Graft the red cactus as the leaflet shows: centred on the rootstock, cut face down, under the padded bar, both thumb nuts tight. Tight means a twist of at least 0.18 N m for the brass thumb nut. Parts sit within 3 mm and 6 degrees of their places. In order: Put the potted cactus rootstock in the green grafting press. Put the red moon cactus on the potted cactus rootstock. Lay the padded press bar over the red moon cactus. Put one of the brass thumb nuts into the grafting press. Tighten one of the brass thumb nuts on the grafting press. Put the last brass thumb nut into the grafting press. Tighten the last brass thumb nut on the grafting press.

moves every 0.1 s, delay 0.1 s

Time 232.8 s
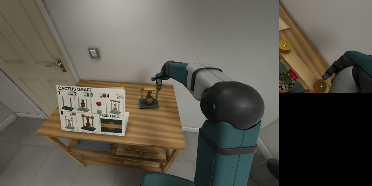C543 R532622400503600498488503599020t514522624i515571626m506544574e545542289 E514543

R497500498506472481500
R499501498506481487500
R500500499503491494500
hold
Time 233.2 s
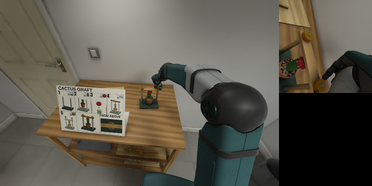C543 R532622400529595513450503586020t514522624i515571626m506544574e544541287 E514543

R500500501500500500500
hold
hold
Rt501504501i500494500
hold
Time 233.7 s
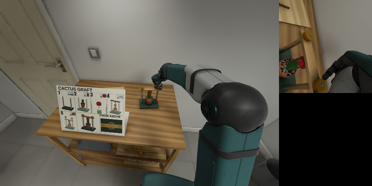C543 R532622400529595514449503586020t514522624i515571626m506544574e544541287 E514543

Rt501504500i500494500
Rt500506500i500494500
Ri500499500
Rt500502500
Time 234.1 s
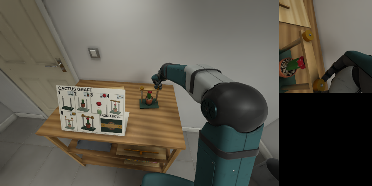C543 R532622400529595513449503586014t515526625i515566626m506544574e544541287 E514543

Rt500505498i501491497
Rt501511496i502484495m500500497
Rt502517495i503480494
Rm500500497
R500499499499503502500m500500497
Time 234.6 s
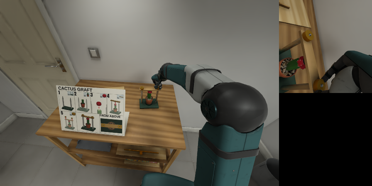C543 R532622400529595513449503586010t515529624i515564625m506544572e544541287 E514543

R501499500497507505500m500500497
R502499500496513509500m500500497
R503499501495518512500
R503499501495522515500m500500497
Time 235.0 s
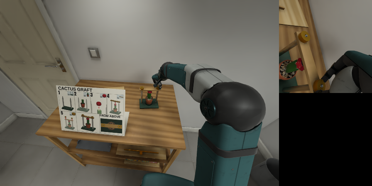C543 R532622400524597508457503590010t513529624i515564626m507544568e544542288 E514543

R504499500496524516500
R503499499497525516500t507517495i503483494m500500497
R503499499498525517500
R503499499499525517500m500501497
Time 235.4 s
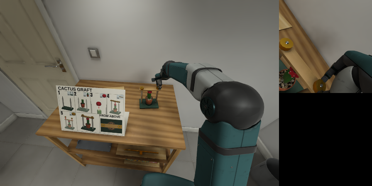C543 R532622400503600498488502599009t510529624i516563625m507544565e545542289 E514543

R503499498501524516500
R502500498502521514500t513516496
R502500498502517512500
R502500498502511508500t516516496
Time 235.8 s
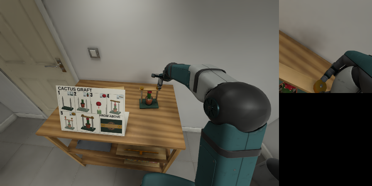C543 R532622400480598501519503598009t507530623i516563625m507545563e546541287 E514543

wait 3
Rt505508498i500492498
Rt499500500i500499500
Rt500498500i500502500
Rt500496500i500504500
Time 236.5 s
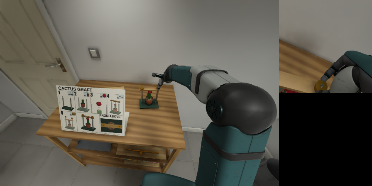C543 R532622400474596505528503596011t512529624i516564626m507545562e546541286 E514543

R501500500t501494500i500506499m500499503
Rt502495500i499506499m500499506
Rt502497500i499503500
Rm500500506
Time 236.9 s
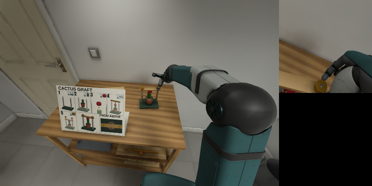C543 R532622400474596505529503596019t513523624i516570625m507544565e546541286 E514543

Rt501500500m499500506
hold
hold
R499500500499492494500m500500502
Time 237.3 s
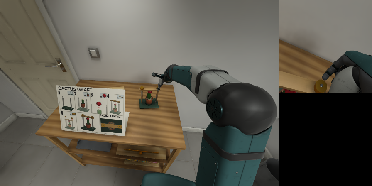C543 R532622400474596505529503596020t514522624i515571626m506544573e546541286 E514543

R498501501497484488500
R496501502497475483500
R495500501499470479500
R495499499501467478500
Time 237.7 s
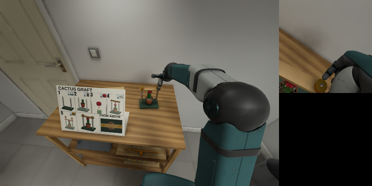C543 R532623400488599498509503600020t515522624i515571626m506544574e545542288 E514543

R496500498503468478500
R497501499504472481500
R498500499505478485500
R499500499503488492500
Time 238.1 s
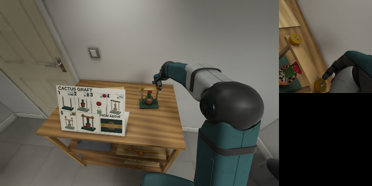C543 R532623400518598503466503594020t515522624i515571626m506544574e544542288 E514543

R500500500501496497500
hold
R500500500500500500500
Rt501504500i500494500
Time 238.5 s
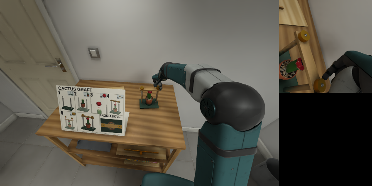C543 R532623400525596508456504590020t515522624i515571626m506544574e544542288 E514543

hold
Rt501504500i500494499
Rt500503500i500494499
Rt500503501i500499500
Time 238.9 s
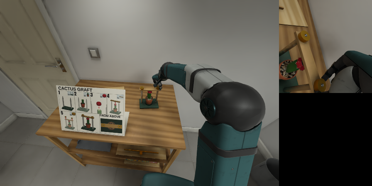C543 R532623400525597508456504590014t515527624i515566625m506544574e544542288 E514543

Rt500503500
Rt500503499i500495499m500500499
Rt501510497i502486496m500500497
Rt501517494i503479493
Rt502519494i504479493m500500497
Rt502519494i503479493m500500497
R500499500499503502500m500500497
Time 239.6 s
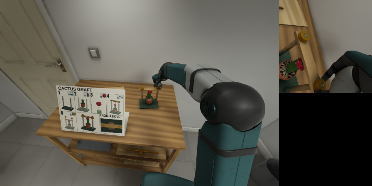C543 R532623400525597508456503590010t515529624i516564625m506544571e544542288 E514543

R501499500498507505500m500500497
R502499500497512508500m500500497
R502499500497515510500
R502499500497517512500t504520494m500500497
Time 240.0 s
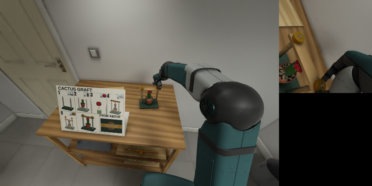C543 R532623400518598503467503594010t514529624i515564625m506544567e544542288 E514543

R502499500497519512500
R503499500498519513500t506520494m500500497
R503499500499520513500
R502499499500519513500t509520494i503481493m500501498
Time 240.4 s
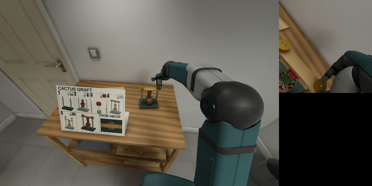C543 R532623400500600497492503600009t510529624i515563625m506544564e545542289 E514543

R502499499500519513500
R503499499501518512500t512520494
R503500499502517512500
R502500498502514510500
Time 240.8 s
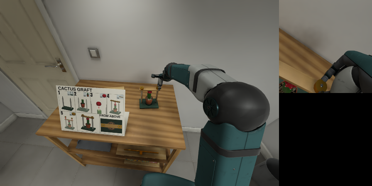C543 R532623400484599500514503599009t509530623i516563625m506545563e545542288 E514543

R502500498501510507500
R502500499501505504500t511520494
hold
hold
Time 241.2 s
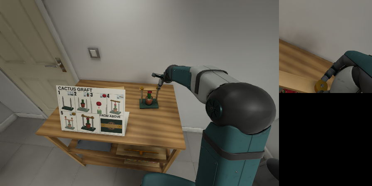C543 R532623400474597505528503596009t511530624i516563625m506545563e546541286 E514543

Rt509515496i502486496
Rt503505499i500495499
Rt500499500i500501500
Rt500497500i500503500
Rt500495500i500504500
Rt503494500i500505499m500499505
Rm500499506
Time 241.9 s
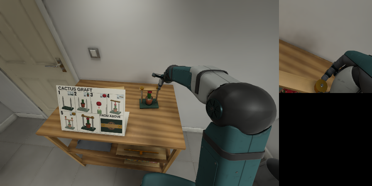C543 R532623400474596505528503596014t511527624i516567626m506545563e546541286 E514543

Rt503498501m500500506
Ri500501501m500500506
Rt502501501m500500505
Rt501501500m500500502
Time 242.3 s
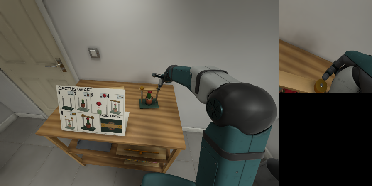C543 R533623400474596505529503596020t514522624i516571625m506544570e546541286 E514543

Rm500500502
Rm500500502
R500498500t500495500i499505500
R500492500t500486500i499513500
R500485499
R500481497
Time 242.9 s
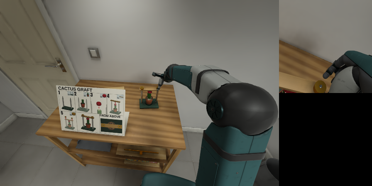C543 R533621400474596505529503596031t515515625i515579626m506544574e546540285 E514543

R501480493501500500500
R502480484503500500500
R503477473505500500500
R504474463507499499500
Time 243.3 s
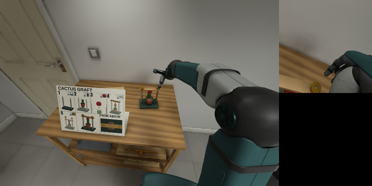C543 R533613395474596508529500596039t515509625i515584626m506544574e547538279 E514543

R505473457507498498500
R505475456506498498500
R504478458506499499500
R503484465504499500500
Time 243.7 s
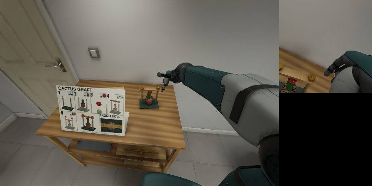C543 R535602379476595517526489596039t515509625i515584626m506544574e548533259 E514543

R502488474503500500500
R501494487
R500498495
hold
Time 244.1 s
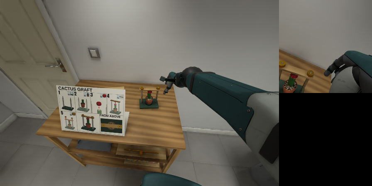C543 R536598370476595522526485595039t515509625i515584626m506544574e548533244 E514543

hold
hold
hold
hold
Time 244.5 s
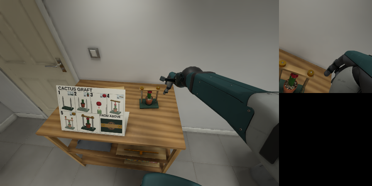C543 R536598369476595521526485595039t515509625i515584626m506544574e548533244 E514543

hold
hold
hold
hold
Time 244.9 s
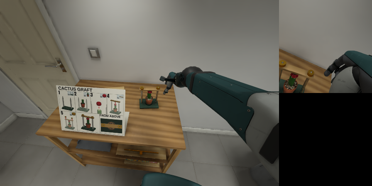C543 R536598370476595521526485595039t515509625i515584626m506544574e548533244 E514543

done
